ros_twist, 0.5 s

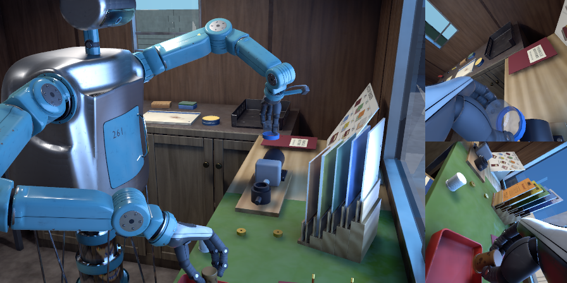R 473 -319 78, 37 -6 -93, 55 82 16, 24, tips 15 27 124, 21 67 125, 4 67 125. L 482 380 180, 0 0 -100, 51 -86 0, 46, tips 15 -16 124, 21 -79 126, 3 -77 125. Base. Camera 692 -979 602, -28 90 -33, 96 29 -2

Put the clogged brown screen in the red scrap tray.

right_twist: {linear: {x: 0.001, y: 0.001, z: -0.071}, angular: {x: 0.00, y: 0.00, z: 0.00}}
right_gripper: {position: 0.012}
right_thumb: {thumb_x: -0.004, thumb_y: -0.049, thumb_z: 0.015}
right_index: {index_x: 0.002, index_y: 0.035, index_z: 0.010}
right_middle: {middle_x: -0.001, middle_y: 0.018, middle_z: 0.005}
left_twist: {linear: {x: 0.000, y: 0.000, z: 0.000}, angular: {x: 0.00, y: 0.00, z: 0.00}}
left_gripper: {position: 0.032}
left_thumb: {thumb_x: 0.000, thumb_y: 0.000, thumb_z: 0.000}
left_index: {index_x: 0.000, index_y: 0.000, index_z: 0.000}
left_middle: {middle_x: 0.000, middle_y: 0.000, middle_z: 0.000}
cmd_vel: {linear: {x: 0.000, y: 0.000}, angular: {z: 0.000}}
